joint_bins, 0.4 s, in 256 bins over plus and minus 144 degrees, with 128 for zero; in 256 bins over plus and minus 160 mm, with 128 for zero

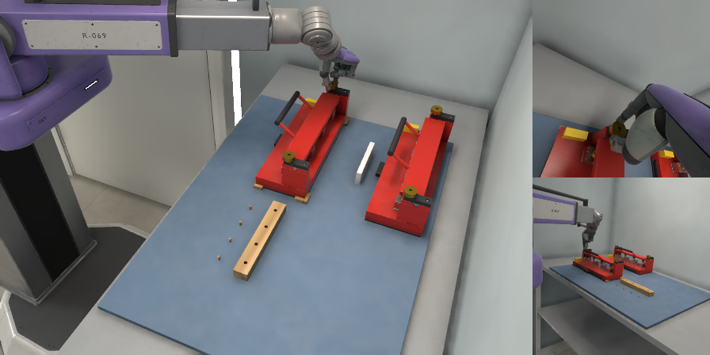R joints -33 86 168 28 -60 -49, 605 468 126, -1 0 -100, 27 96 0, 3, tips 13 31 121, 16 64 123, 6 33 80, -8 30 72, -17 30 64. Torso joints 668. Base. Camera 943 -555 820, -33 64 -69, 89 46 0

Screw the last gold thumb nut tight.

124 128 109 110 135 160 0 128 128 128 128 128 128 129 127 124 128 127 124 128 128 125 128 128 128 128
